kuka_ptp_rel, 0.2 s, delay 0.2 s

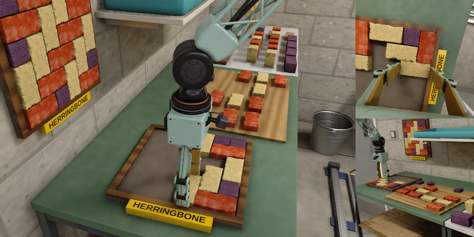R joints -19 41 99 0 40 16, 785 256 46, 0 0 -100, -5 100 0, 106. Torso joints 29. Base. Camera 621 846 622, 27 -81 -52, -95 -32 1

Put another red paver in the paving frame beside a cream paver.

PTP_REL {A1 0.00, A2 -0.73, A3 -0.20, A4 -0.01, A5 0.89, A6 0.02}
GRIP(120.2)
